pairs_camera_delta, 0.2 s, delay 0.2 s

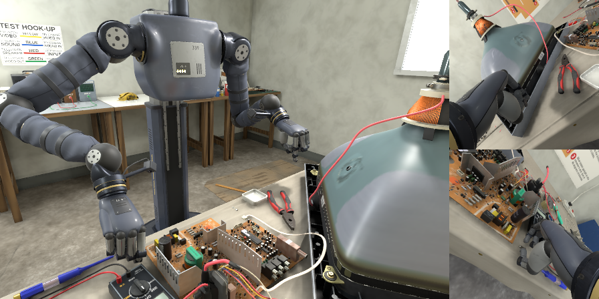R -199 231 542, -7 98 21, 67 20 -71, 6, tips 17 32 106, 18 62 108, 6 44 74, -10 40 66, -21 39 60. L 233 29 843, 16 98 7, -49 2 87, 0, tips 21 -44 80, 18 -47 124, 6 -44 75, -10 -40 66, -22 -39 60. Base. Camera 1108, 2 -94 -34

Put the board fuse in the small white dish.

R: position x=+0 y=+6 z=+4 grip=-1 thumb thumb_x=+0 thumb_y=+1 thumb_z=+0 index index_x=+0 index_y=+0 index_z=+0 middle middle_x=+0 middle_y=+0 middle_z=+0 ring ring_x=+0 ring_y=+0 ring_z=+0 little little_x=+0 little_y=+0 little_z=+0 | L: grip=+1 thumb thumb_x=+0 thumb_y=+0 thumb_z=+0 index index_x=+0 index_y=+0 index_z=+0 middle middle_x=+0 middle_y=+1 middle_z=+0 ring ring_x=+0 ring_y=+0 ring_z=+0 little little_x=+0 little_y=+0 little_z=+0
